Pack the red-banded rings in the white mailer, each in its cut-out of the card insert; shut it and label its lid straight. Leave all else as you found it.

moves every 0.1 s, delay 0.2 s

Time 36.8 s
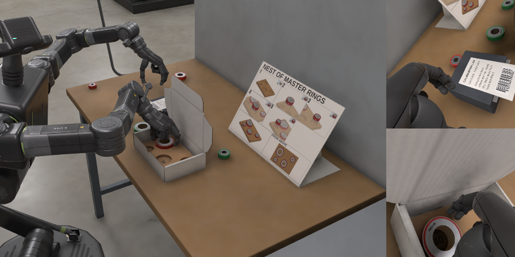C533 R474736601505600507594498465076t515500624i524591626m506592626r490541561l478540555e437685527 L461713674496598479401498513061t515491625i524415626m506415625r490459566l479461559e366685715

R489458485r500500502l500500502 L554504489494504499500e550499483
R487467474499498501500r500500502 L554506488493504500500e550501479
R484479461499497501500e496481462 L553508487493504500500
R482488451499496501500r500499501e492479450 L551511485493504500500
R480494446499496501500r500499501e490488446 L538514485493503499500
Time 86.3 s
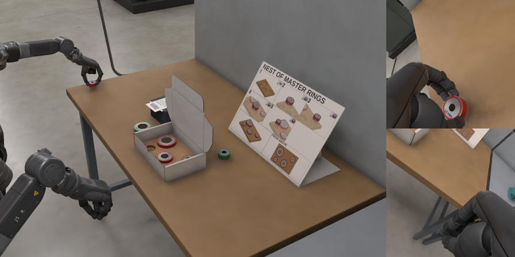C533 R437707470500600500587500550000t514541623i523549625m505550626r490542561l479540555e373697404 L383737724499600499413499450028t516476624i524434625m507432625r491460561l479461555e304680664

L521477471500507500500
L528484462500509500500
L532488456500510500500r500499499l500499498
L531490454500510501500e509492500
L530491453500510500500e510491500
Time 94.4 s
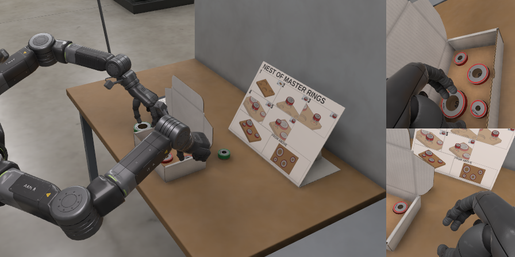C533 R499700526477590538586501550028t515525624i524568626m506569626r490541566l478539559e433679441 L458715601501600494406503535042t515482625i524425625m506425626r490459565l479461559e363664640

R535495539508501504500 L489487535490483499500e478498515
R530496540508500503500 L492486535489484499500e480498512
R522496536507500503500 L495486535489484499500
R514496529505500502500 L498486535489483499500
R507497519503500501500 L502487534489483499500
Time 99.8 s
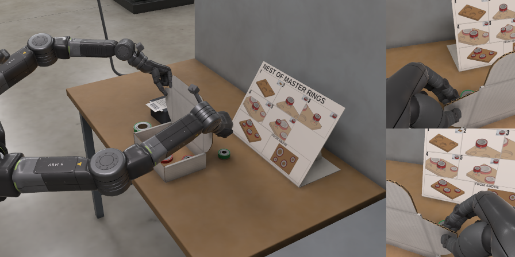C533 R514701563469579553586500550000t516541623i522553623m508553625r490540563l479539557e446680479 L476701629531579447414500449002t515464624i524447626m506446625r489460566l478462560e360665643

Rr500500497l500500498 Lt504467485i496517493m498512492r501500497l501500497
Lt504468485i496517492m498513492r500500497l501500497
R497498499500504500500r500501497l500501498 L497498499500497500500t504470485i494518491m500514492r500500497
R496498498500511500500 L496497497500490500500t503469484r500500497l501500497
R494498497500516500500 L495498496500484500500m497512493r500500497
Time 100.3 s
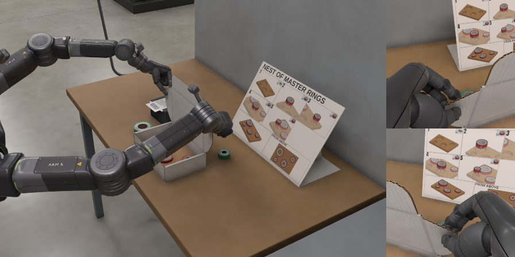C533 R514701563469579553587500550000t515541623i522553623m507553625r490540559l479540554e446680479 L476701629531579447414500449000t516461624i526449625m506448624r490460563l479461557e360665643

R493498497500518500500r500501498l500501498 L494498496500482499500r500500497l500500498
R493498498500518500500 L494498496500482499500r500500497l500500498
R493498498500518500500e496486488 L494499496500482500500e502478486
R493498498500518501500i499490496m498481489r499501499 L494499496500481500500e504486488
R493498499500519501500 L494499495500481500500t505471485m496515492r499499499l500499499e505493491
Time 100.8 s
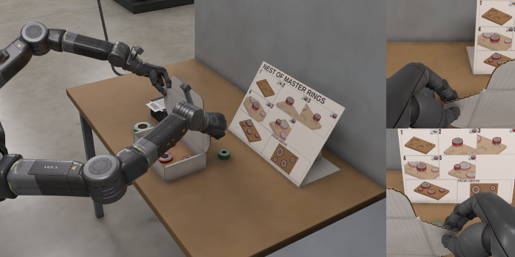C533 R512701562486579560597500524000t514541623i522553623m507554626r490542556l478541551e445677469 L475701628545579458431500427000t515460623i523449625m509447624r491460559l479461553e358653640

R492499499500519500500 L495499495500481500500e506496491
R491499500500518500500i498492496m498479487r500501500 L495498494499482500500e509500492
R490499500500518501500 L495499493499482500500t507471485i497516492m498517490r500499499l500499499e511503492
R490499501500519501500 L495499493500482500500e513502489
R488498502500519500500 L495498490500481499500e515500485
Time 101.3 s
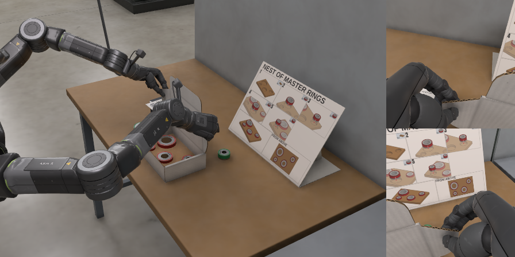C533 R510701561505579561600500492000t513541623i523552623m507555626r490543556l478541551e443671465 L473701626556579474458500409000t512459623i522450625m506445625r490459557l479460552e359648635

R486498503500518500500t508529485m497477486 L495498487500481499500t509472486i498516492m497519489r500498499l500499499e516503485
R487498504500514501500 L495498487499486500500e513505489
R491498504500507501500 L497498491499493500500
L499498495
hold
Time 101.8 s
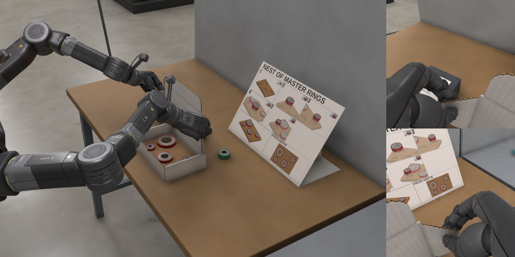C533 R506701561523579557593500463000t514542623i523553623m507555626r490543556l478541551e443668469 L471701623561579492486501401000t512459623i523450625m505445625r490457556l478458551e365648629

hold
R489498507501506500500t507525488i499492497m497480488 L499499487500495500500t510475488i496515493m500514492e509506493
R480499511501512500500t506521491i499494498m498482490 L499499478500489499500t510479491i497513494m500512493e518510485
R475501512502512498500t506517493i499495498m498484491 L497502473500488497500t509482493i497512495m500510495e519513485
R475504508503509496500t503516494i499494498m499487493 L494504475501491495500t505484494e515513490
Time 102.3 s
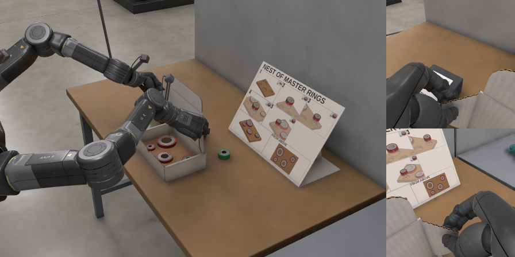C533 R504701562527578556591499457000t515542623i523554624m507554626r490543556l478541551e443667470 L471701621561579497493501400000t514459623i525448626m505447625r490457556l478458550e367649628

R476508501504505495500t501515494i499494498m501491495 L489507478503496494500t502485494i494514494m500505498e507513500
R477511496504501494500t499514495i499494498m501493496 L486510481504500494500t501486494i494514494m500502499e503515507
R479512494504499494500t495513495m497491495 L484514484503502493500t500486495m501500500e502518511
R480515494504499494500t496512495m498491495 L484516486503502493500m501499500e501522512
R482517494504498494500t496511496i499494498 L485518488504502494500t499487495i495514494e503524510
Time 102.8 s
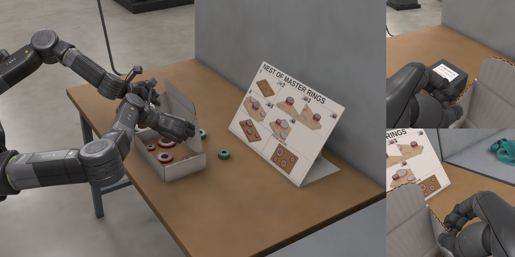C533 R495704562541572556584494446000t520540624i523557625m507552625r490543556l478541551e443667472 L466704612569572508506506400000t519461624i526445627m505451623r490457556l478458550e372655626

R484518494504498494500m500494497 L486519489504502494500t499488495e503525509
R485520492504499494500t496511496 L485521491503502494500e503528509
R487519492504499494500i499493498m500494497 L486520493503501494500t499489496i498514495e502528509
R492513496e501517493 L491514496
Re501511497
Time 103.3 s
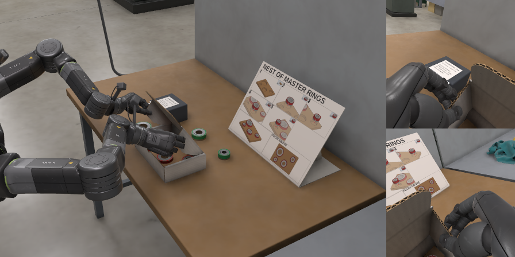C533 R488712558550561561583487446000t518540624i523557625m505551625r490543556l478541551e443673466 L459712608578562513506512401000t518461624i523445626m506449623r490457556l478458550e372666631

Rt496511496 L500502499500501501500t498489496m499503499
L500502499
hold
Rt498505498i500497499m500497498 Lt499480492i495518492m500505497l500500501
R498500501t501500500i500499500m500500501 Lt500470485i494523488m500509494
R494494497t500499500i500501500m500501500 Lt500469485i494524488m499510494
R489482490t500499500i500502500m500502500 Lt500468484
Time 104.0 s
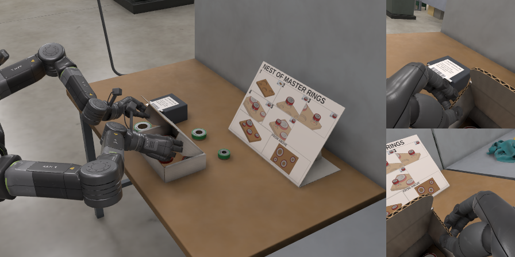C533 R487714557551559563583486446000t517540624i523557625m506551625r490543556l478541551e444677464 L457714608580559514507514401000t518462624i524446626m506451623r490457556l478458551e372670632

R490472478497496501500t499498500i500502500m500502499e489488473 Li495522489
R498470466492492502500t500497500i500502500m500503500e481485455 Lt499468484
R509472469488488503500t499491500i500508500m500511500r500498503l500500502 L500502498500502500500e499504502
R517473486487486504500t498486500i500514500m500516500r500497504l500499503 L499502498501503498500e499509504
R522475502487485504500t498482500i500518500m500518500r500498506l501498506 L499504499502503496500
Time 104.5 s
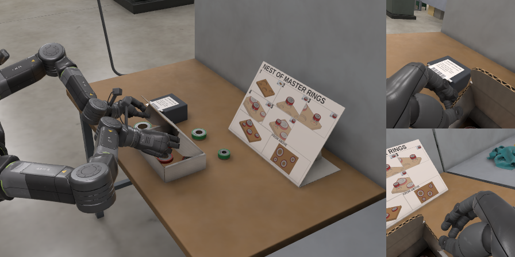C533 R484706549546563562586485451005t517537624i523560625m506554625r490543556l478541551e439673453 L457714608579559514507514401000t519462624i524447626m508450623r490457556l478458551e372670632

R525473511487485504500t499481500i500519500m500519500l501498505 L499503499502503495500e500511503
R523475513487485503500t499484500i500514500m500516500l500500503 L499503499502503495500e499512504
R519477514487485503500i500507500r500500502l500500502 L499503499502503495500t497468484l501500500e498516506
R514480516487485503500i500501500r500500502l500500502 L499503499503503495500e498517506
R510483519487486503500r500500502l501499502 L499503499503504494500e497517506
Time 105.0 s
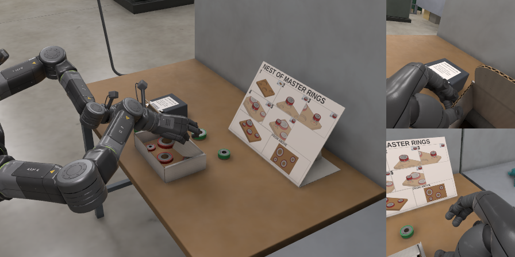C533 R494694548526579555596484478052t515514625i523583625m506580625r490540563l479539557e436666450 L457714608584552514506517402000t519462624i524447626m508451623r490457556l478458551e372674634

R506486521486486503500r500500502 L499502499503504494500e497516505
R502488523486486503500r500500502 L499502499502503494500t496468483m497509495
R497490526486486503500 L499502499503503494500e497515505
R492492529486487503500 L499502499503504495500e496517505
R487494533485487503500 L498502499503504495500t495469484
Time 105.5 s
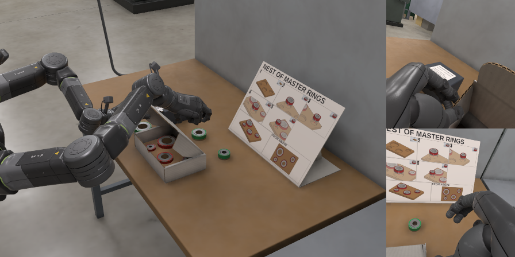C533 R499686557508592539599489507060t515509624i523584625m506584625r490540565l479539559e439658464 L457714608589543513505521402000t519462624i524447626m507451622r490457556l478458551e371681636

R483496536486487504500 L498502500503503494500e496515504
R478499538486487504500 L499501500502503495500
R475502540486487504500 Lt493469484
R473504541487487503500e492496552 L499500500501502498500
R472507539488487503500e489498547
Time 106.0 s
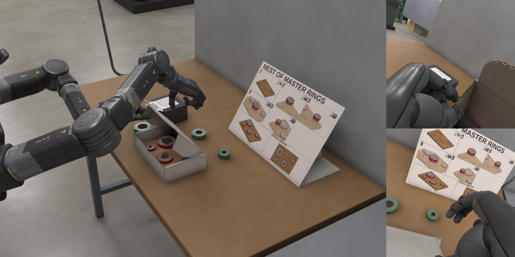C533 R492685573494599515595501532060t515509624i523584625m506584625r490540566l479539559e440653487 L457715608593534512504524403000t520461624i524446626m503453621r490457556l478458551e370688638

R474508530491489502500
R477508518494493501500 Lt492469484i494524488
R481508505497497501500
R484507496 Lt491468484m502507497
R486508492
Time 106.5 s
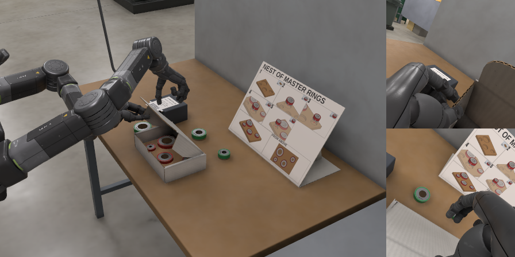C533 R479689589488599494586513549060t515509624i523584625m506584625r490540566l479539559e436652507 L457715608593534512503525403000t520462624i524446626m503453621r490457556l478458551e370689638

R487510492500500500500 Lt490468483m502508496
R488512493
R488515494 L500498500
R490517494 Lt490467482m499504498
R491519495e503504493 Li495521489m498503499
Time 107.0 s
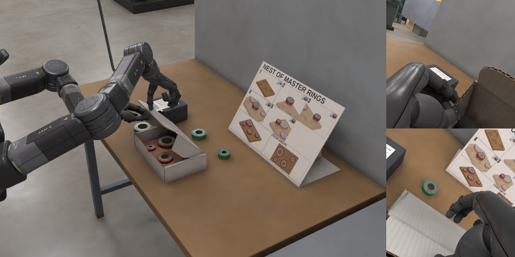C533 R472693587488599493586514550058t515511624i523584625m506584625r490540566l479539559e438652501 L457716608593534512503525403000t518463624i523448626m507451623r490457556l478458551e370689638

R494520496501500497500t501497500
R495521497503500493500 Lt492466483m499504498
R498521499504499492500t500496500
R502519501503500495500t500496500
R505515503502500498500
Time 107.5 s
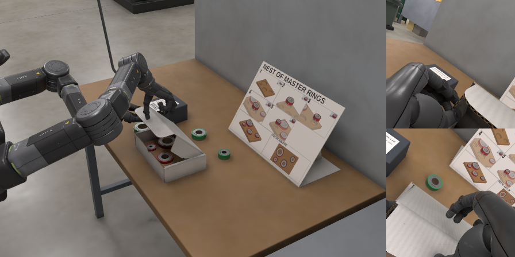C533 R469701585492600495586510550058t515511624i523584625m506584625r490540566l479539559e439654496 L457716608594533512504525403000t515464624i523448626m506452623r490457556l478458551e370689638

R503509502501500499500
hold
Rt501502501
Rt501503501
Rt501504501 Lt495474489i496517492
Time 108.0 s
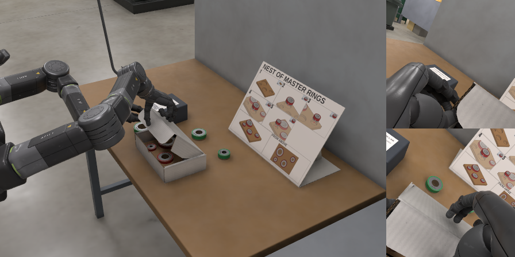C533 R471707586496600498586505551063t515506624i523584625m506584625r490540566l479539559e440656495 L457715608594533512504524403000t515464624i523448626m505452623r490457556l478458551e370689638

Lt497491497i499506498m500501499e497503502
Rt501504500 Lt500501500i499500500m500499500
Rt501505500 Li498498500m500497501
Lt500501500i500498500m500497501e498503502
Rt501505500 Lt500501499i500498499m500497500
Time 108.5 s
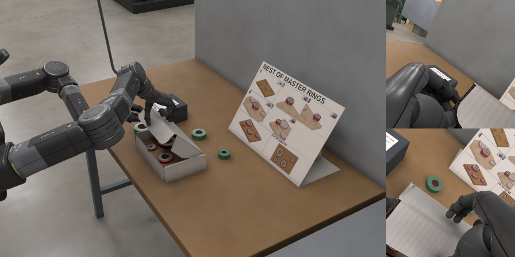C533 R471707586496600498586505551062t515507625i523584625m506584625r490540566l479539559e440656495 L457715608594533512504525403001t515466625i524447626m505452622r490457556l478458551e369690638

Lt500505499i500492500m500492500r500501501l500501501
Rt501505500 Lt500506500i501487500m500489502r500501502l500500503
Lt500504500i500491499m501490502r500502506l500501504
Rt501506500 Lt500500501i500498499m501494502r500501504l501503504
Lt500498500m501497501r500503504l501502505
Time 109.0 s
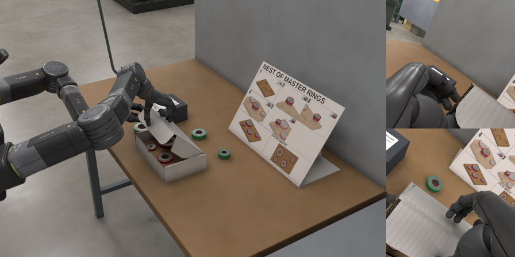C533 R470707586496600498586505551061t515508624i523584625m506584625r490540566l479539559e440656495 L457715607594533511502525403014t515470624i523438626m505444623r490458557l478459552e369691638

Lr500502503e500504500
Rt501507500 L496499499r500501503e498509502
L485499494m500499500l500500502e494517504
L472498493r500500502e488524508
Rt501507500 L463496507r500499502e474528518
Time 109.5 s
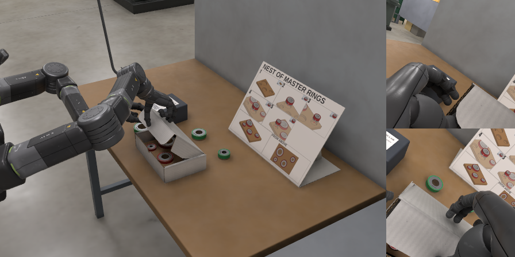C533 R471707586496600498586505551061t515508624i523584625m506584625r490540566l479539559e440657495 L457715607594533511502525403018t515470624i523436625m507437625r490461563l479461558e369692639

R500501500 L461494525500500500500e461527527
R500508500500500499500t501507500 L469493532504501501500e457522527
R500515500501500498500 L480494529508502503500e462517521
R500520499503500496500 L492495521513504505500e471512514
R500521499504500493500 L499497515516505507500e479504511
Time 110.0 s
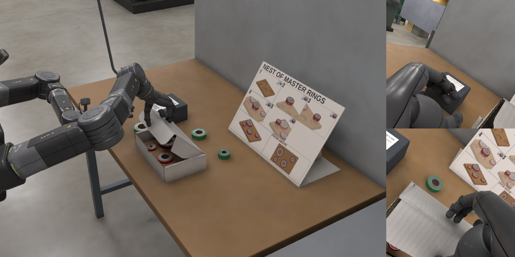C533 R470708586496600498586504551060t515509624i523584625m506584625r490540566l479539559e441657495 L441713614594534511501527404018t515470624i523436625m507437625r490460566l479461560e354704648

R499521498505501491500 L502498512518505507500e484494510
R497522498505501490500 L503498513518505507500e487487510
R495521496506500490500m501499501 L503498513517506507500e487485510
R493521495505500492500t501508500 L503499513518506508500e487485509
R491518494501500498500m501498501 L504498513518505508500e487485508
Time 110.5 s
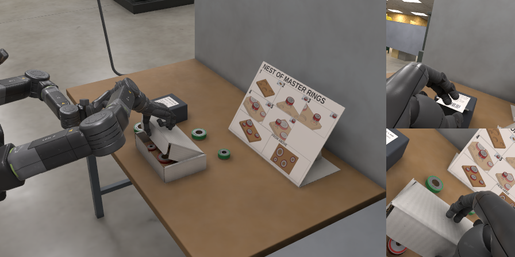C533 R470717586508600505586490550061t515508624i523584625m506585625r490540566l479539559e442660492 L439712623590541514490551415018t515470624i523436625m507437625r490460566l479461560e344705655

R491516494497500505500 L504498513518505508500e488486507
R489512493495500510500t500507500i500497500m500496500 L503498513517506508500e487486507
R487507492494500511500t500510500i500494500m500492499r500500498l500500499 L503498512517506507500e488487506
R485504491494500511500t500508499i500494500r500500497l500500498 L503497512518506507500
R486504491494500510500t499495500i500501500m500496500r500500501l500500501 L502498512518505508500
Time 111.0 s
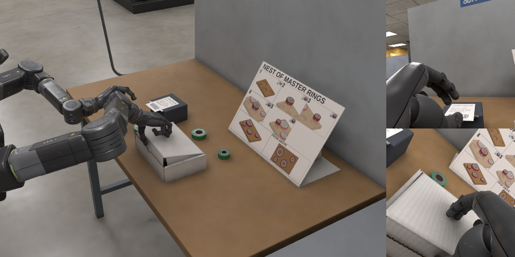C533 R466724583510599506586488550062t516510625i524586625m507590626r490540566l479539559e443662490 L441712630585548519473572437018t515470624i523436625m507437625r490460566l479461560e337697659

R487506491493500510500r500500501l500500501 L502498512518505508500
R488505493494500510500r500500502 L503498512517505507500
R492504495496500507500i500501500e499499503 L504498512517506507500e491486503
L503499511517506507500
Rm499499500 L501498507511503505500
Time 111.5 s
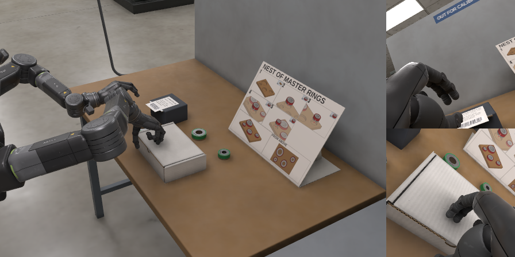C533 R459726579494600496586507550059t515510625i524585625m507585625r490540566l479539559e443662490 L443712637581552527458584465018t515470624i523436625m507437625r490460566l479461560e331692661

Ri500499500 L500499502504501502500
hold
Ri500498500
Rm500501500
Ri500498500
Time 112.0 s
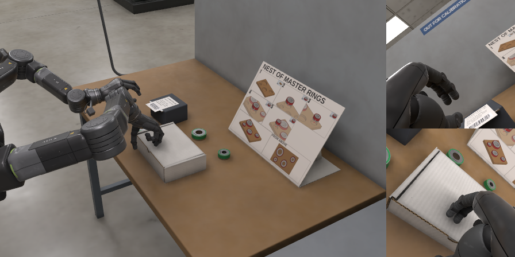C533 R458727579491599495586510550060t515509625i524586625m506584625r490540566l479539559e443661490 L444712640579553531450585481018t515470624i523436625m507437625r490460566l479461560e329688662

Ri500497500
Rm501500500 L500499498
R499500499 L500499497
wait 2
Ri500498501
hold
R499489498m500501501 L501499497500497500500t500504500i500496500m500496500
R499469497i500499500 L503499494500491500500
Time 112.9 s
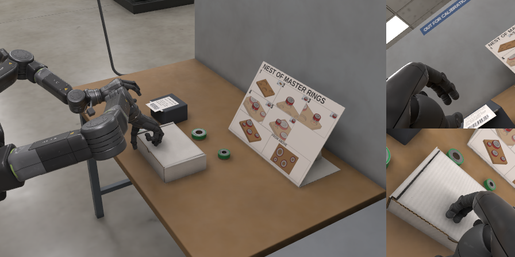C533 R458727579491599495586510550059t515509625i524584626m507584625r490540566l479539559e443661490 L444712640579553531451585481018t515470624i523436625m507437625r490460566l479461560e329688662

R498458488i500501500 L504498491500486500500
R495466472m500499500 L504498490501486500500e532502489
R491482457501500499500e495491457 L503499491501489500500
R490490448i500501499 L502499494500493500500
R489494444500500499500 L500498497500496500500
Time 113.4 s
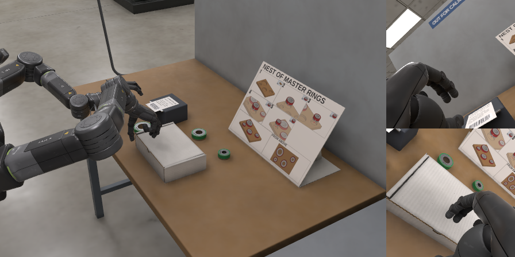C533 R456714572491599495586510550060t515509625i524583626m507585626r490540566l479539559e441656484 L446712637572553544455585473026t515473624i523432625m507433625r490460566l479461560e339689659

R488496443500500499500
R488497444500500499500
R488496444500501499500e481513444
R488496444500500499500e476515445
R488496444500500499500
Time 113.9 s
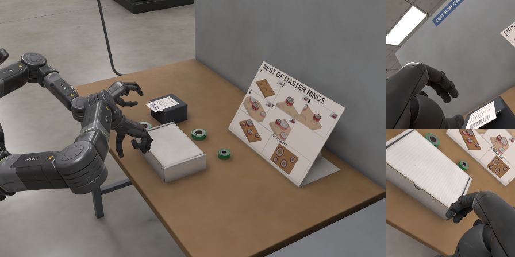C533 R451711543494600497586507550060t515509625i524584625m507584626r490540566l479539559e436658455 L446712636570553548456585470026t515474624i523432625m507433625r490460566l479461560e343689657

R489495444500500499500
R488496444500500499500
R488496444500500499500
R488496444500501499500
R489496444500501499500
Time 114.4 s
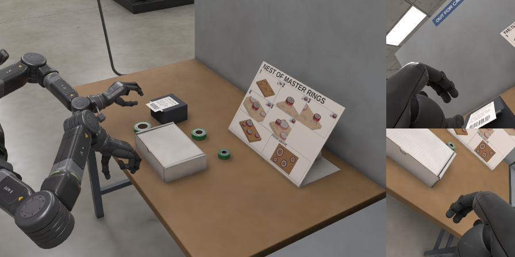C533 R445710514496600498587504550060t515509625i524584625m507584626r490540566l479539559e421671427 L446712636570553548456585470026t515474624i523432625m507433625r490460566l479461560e343690657

R489496444500500499500
R488496444500500499500
R488496445500500499500
R489496449500500499500
R491496455500500499500e463526495
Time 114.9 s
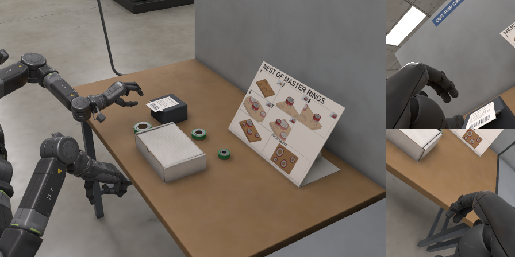C533 R439708486499600500587501549060t515509625i524584625m507584626r490540566l479539559e397696411 L446712636570553548456585470026t515474624i523432625m507433625r490460566l479461560e343690657

R493497468e470513495
R496498484e486503498
hold
hold
hold
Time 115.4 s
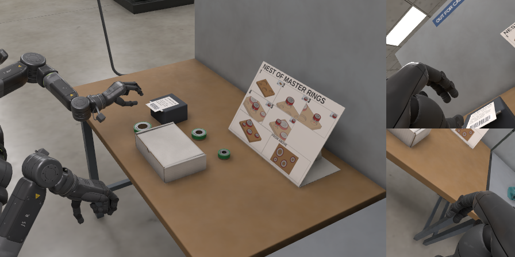C533 R436707469500600501587500549060t515509625i524584625m507584626r490540566l479539559e381709408 L446712636570553548456585470026t515474624i523432625m507433625r490460566l479461560e343690657

hold
L499499500
L499499501
R500498501 L499500502
hold
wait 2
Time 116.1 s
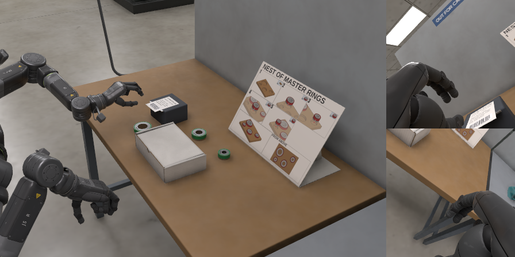C533 R436707469500600500587500549060t515509625i524584625m507584626r490540566l479539559e381708408 L446712636570553548456585470026t515474624i523432625m507433625r490460566l479461560e343690657

L503511503
L507524506500499500500
L510531509e508514495
L511528509e508511495
L510520509
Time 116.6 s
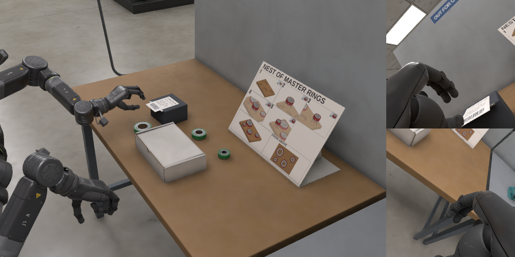C533 R436707469500600500587500549060t515509625i524584625m507584626r490540566l479539559e381708408 L448718638569553549456585470026t515474624i523432625m507433625r490460566l479461560e344693656

L509512508
L510505508
L511502508
L510501509
L509501509
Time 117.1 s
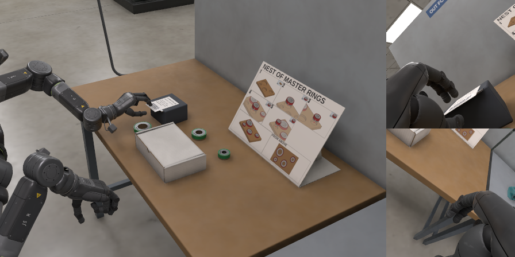C533 R436707469500600500587500549060t515509625i524584625m507584626r490540566l479539559e381708408 L454726642569553549456585470026t515474624i523432625m507433625r490460566l479461560e347697654

L506500506
hold
hold
hold
R512499519500497500500t500505500i500494501m500494500 Lt500494500i500504500m500505500
R525499537500493500500t500511500i500488501m500488500
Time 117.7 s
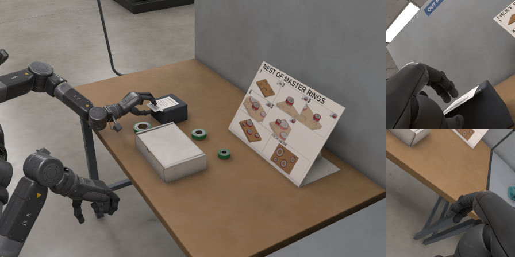C533 R436707469500600500587500549060t515509625i524584625m507584626r490540566l479539559e381708408 L458727645569553549456585470026t515474624i523432625m507433625r490460566l479461560e349698653

R532500546500491500500t500511500i500488500m500487499 Lm500505500
R532499547500491499500t500511500i500488500m500487500 Lt500496500i500504500m500505500
R532499547500491499500t500510500m500494500 Lt500496500i500504500m500505500
R531499546500491499500t500509500i500494500m500495500 Lt500496500i500504500m500505500
R531499546501492499500t500502499m500497499 Lt500496500i500504500m500505500
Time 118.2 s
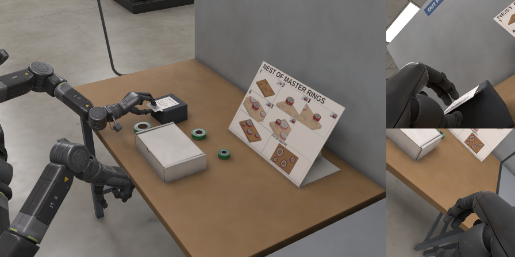C533 R448707486499600500581501558036t515520625i524571626m507571625r490540566l479539559e396694410 L458727645569553549456585470015t515468624i523437625m507438625r490460566l479461560e349698653

R531499546501492499500t501508498i499493498m499493498r500500498l500501499 Lt500496500i500504500m500505500
R531499545501491499500t500502499i500498499m500499499r500500499l501500500e535472531 Lt500496500i500504500m500505500
R531498546501491499500t501509498i499495499m500497499r500500499l500500499e534473533 Lt500496500i500504500m500505500
R531497545501492499500t501514496i499494498m500495498r500500497l500500497e532475536 Lt500500499i500504500m500500499
R531499546500492499500t502517495i499492498m500493497l501500497 L498500500t500500499i500505500
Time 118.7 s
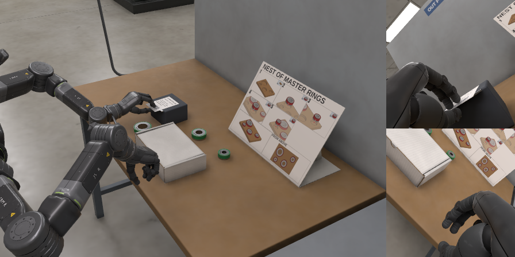C533 R465708509499600500571501570017t515530623i523562624m506563624r490540565l479539559e417679422 L458727645569553549456585470003t515463625i523443625m507445626r490460566l479461560e349697653

R532499546500491499500t499494502i501504501m500503501r500500502l500500501 L494496497t500497499i500502500m499503499e499495501
R531499546501491499500t499487504m500506503r500500502l500500502 L488493493t501488497i499503498m499507498r500500499l500500499e497494503
R531498546501491499500l500500502 L484489489t501482494i498507496m499510496r500500497l500500497
R530497545501491499500r500500501l500500501 L481485487t502478491i497510495m499513493l501500497
R530497545501491499500e521495553 L482475488i498509496r500500497
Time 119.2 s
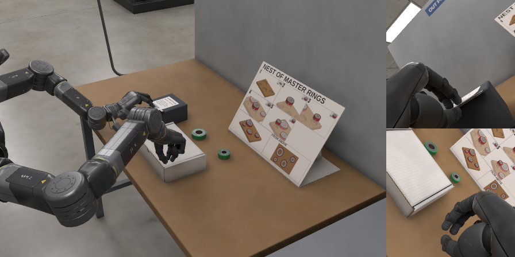C533 R482708532499600499559501581012t515535623i523562625m506563624r490540565l479539558e433669443 L456726644569553549456585470000t516461624i524446626m506446626r490460566l479461560e348696654

R530499544501492499500e517499553 L482469488r500500497l501499497
R525499537500494499500e512501547 L483465488t502481492m499510495
R519499528500495499500e509503540 L485466485r499500497
R512499517501496499500e505502526 L492468477500501500500r499500497l500500498
R506498509e503502515 L502469469l500500498
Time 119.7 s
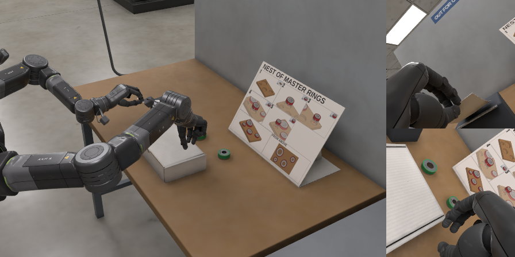C533 R497708554499600499547501588020t515529624i524564625m506565625r490540566l478539559e443667469 L447714637569553549456585470000t515458624i523447624m506449625r491460561l479460555e344690657

R502498503 L514473460500502500500r500499497l500500498
L522478456500503500500e538490477
L529483455500503500500t501482492l500499498e541491473
L532486455e542494469
L533492454500502500500m499510494r500499499e541499465
